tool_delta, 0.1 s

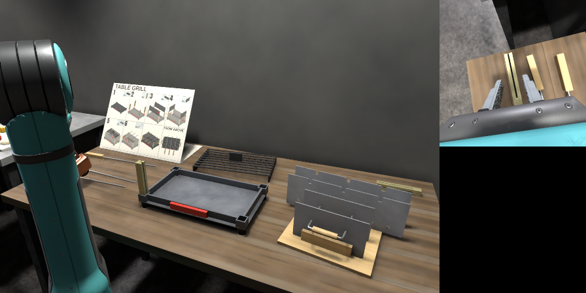R -621 497 975, -42 89 19, 42 0 91, 42. Base. Camera 546, -1 39 92, 100 2 0

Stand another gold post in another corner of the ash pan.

R491500521500500500500
